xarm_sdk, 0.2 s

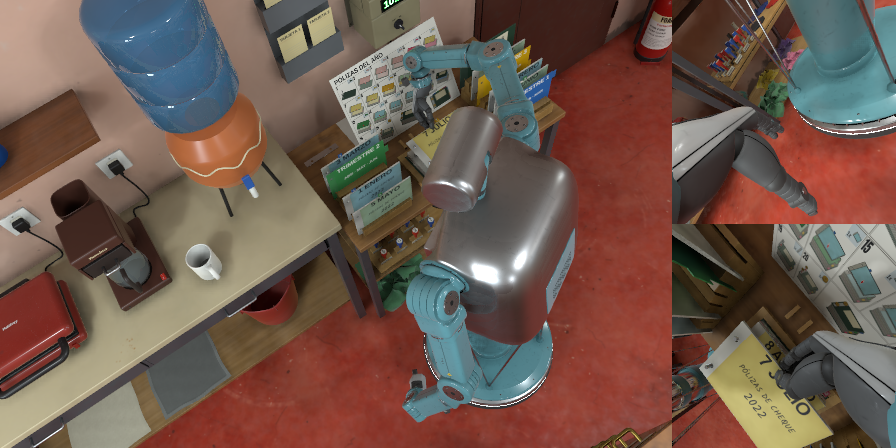R 404 -399 838, -81 43 -39, 45 4 -89, 0, tips 19 53 118, 21 66 127, 4 63 127. L 104 322 407, -8 12 -99, -57 81 14, 96, tips 15 12 123, 21 -106 124, 4 -106 125. Base. Camera -131 630 2327, 37 -33 -87, -85 -51 -17
right.set_servo_cartesian([403.9, -398.6, 837.6, -113.8, -12.9, 68.0])
right.set_gripper_position(0)
right.move_thumb(19.4, 52.7, 118.1)
right.move_index(20.9, 66.2, 127.4)
right.move_middle(4.4, 62.5, 126.8)
left.set_servo_cartesian([104.2, 322.2, 406.5, 171.9, 0.2, -145.2])
left.set_gripper_position(850)
left.move_thumb(15.2, 12.0, 123.1)
left.move_index(21.2, -105.6, 124.2)
left.move_middle(4.1, -106.2, 125.3)
base.move(0.0, 0.0, 0.0)

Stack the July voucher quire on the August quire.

right.set_servo_cartesian([403.9, -398.7, 837.4, -113.9, -12.8, 68.0])
right.set_gripper_position(5)
right.move_thumb(20.1, 65.3, 111.2)
right.move_index(21.0, 56.7, 124.8)
right.move_middle(4.6, 56.9, 124.8)
left.set_servo_cartesian([104.4, 322.4, 406.5, 171.9, 0.2, -145.2])
left.move_thumb(15.1, 11.9, 123.1)
base.move(0.1, -0.1, 0.0)
